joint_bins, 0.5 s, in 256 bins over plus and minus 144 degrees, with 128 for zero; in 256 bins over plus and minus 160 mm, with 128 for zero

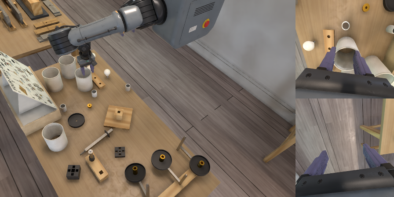R joints 21 -7 -19 77 3 -99 17, 529 -71 200, 0 0 -100, 0 100 0, 94. L joints 48 72 -82 109 -62 -22 114, 335 384 182, 1 0 -100, 13 99 0, 48. Torso joints 561. Base. Camera -572 801 1145, 42 -48 -77, -64 -76 12

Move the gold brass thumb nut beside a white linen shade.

128 128 128 128 128 128 128 255 116 135 123 126 148 128 120 130 128 128 128 128
